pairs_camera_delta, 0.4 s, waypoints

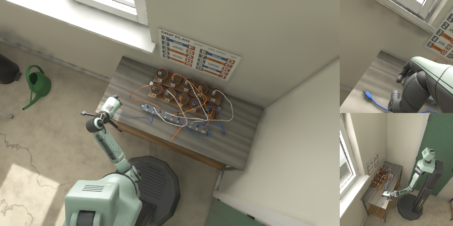R -347 -48 1490, -4 2 100, 53 -84 4, 13, tips 22 34 129, 23 79 130, 8 53 89, -13 48 80. Base. Camera 1519, 0 -24 -97

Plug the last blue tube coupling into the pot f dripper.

position x=-42 y=+2 z=+57 rotation rx=+0.5 ry=-13.3 rz=+12.1 grip=-1 thumb thumb_x=+0 thumb_y=+0 thumb_z=+0 index index_x=+0 index_y=+0 index_z=+0 middle middle_x=+0 middle_y=+0 middle_z=+0 ring ring_x=+0 ring_y=+0 ring_z=-1
